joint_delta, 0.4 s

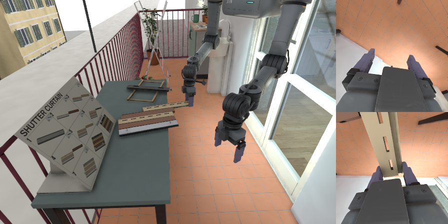R joints -10 7 -27 92 -11 -81 56, 309 -96 14, -2 0 -100, -28 -96 1, 55. L joints 12 5 21 77 -12 -90 -9, 480 401 90, 0 0 -100, 0 -100 0, 94. Torso joints 630. Base. Camera 947 777 639, -41 -74 -54, -87 50 -3

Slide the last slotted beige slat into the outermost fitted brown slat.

R516493514485495500490490 B500500500
